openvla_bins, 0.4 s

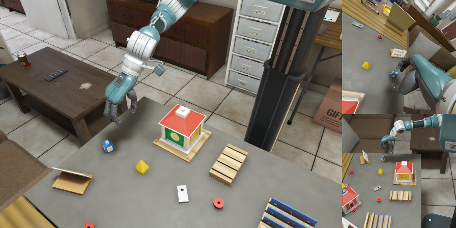R -148 4 775, 2 74 68, -74 47 -48, 46, tips 15 16 124, 24 77 126, 6 77 125, -10 41 66, -21 39 60. Base. Camera 1425, -1 -74 -68

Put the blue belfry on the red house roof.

79 168 151 129 145 144 122 128 128 128 128 128 128 128 128 128 128 128 128 128 128 128 128 128 128
